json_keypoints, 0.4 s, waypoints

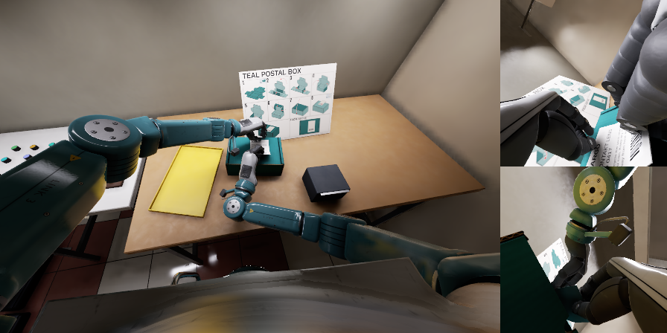R 515 -81 948, 75 -54 -39, 45 -3 89, 0, tips 15 41 124, 20 52 125, 4 53 124. L 610 -101 939, 23 -40 -88, -43 77 -47, 3, tips 15 -38 124, 21 -56 125, 4 -56 125. Base. Head -6 54. Camera 120 -7 1417, 59 -6 -81, -10 -99 0
{"right": {"points": [426.0, -16.3, 995.2, 511.0, -80.4, 938.9, 520.0, -80.9, 956.7], "thumb": [15.2, 41.3, 123.6], "index": [20.3, 51.7, 125.3], "middle": [4.2, 52.9, 124.5]}, "left": {"points": [581.8, -52.3, 1045.7, 604.7, -91.7, 934.0, 614.8, -109.9, 945.0], "thumb": [15.3, -37.8, 124.1], "index": [20.8, -56.1, 125.4], "middle": [4.1, -56.5, 125.4]}, "base": [0.0, 0.0, 0.000], "head": [-0.101, 0.941]}

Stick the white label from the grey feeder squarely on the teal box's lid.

{"right": {"points": [426.0, -16.4, 995.2, 511.0, -80.5, 938.9, 520.0, -81.0, 956.7], "thumb": [17.2, 50.9, 120.4], "index": [20.7, 43.7, 121.3], "middle": [4.4, 49.2, 122.6]}, "left": {"points": [581.8, -52.3, 1041.6, 604.3, -91.3, 929.7, 615.0, -110.2, 941.1], "thumb": [14.6, -37.3, 124.7], "index": [20.9, -56.3, 125.5], "middle": [4.1, -56.7, 125.5]}, "base": [0.1, 0.0, 0.000]}
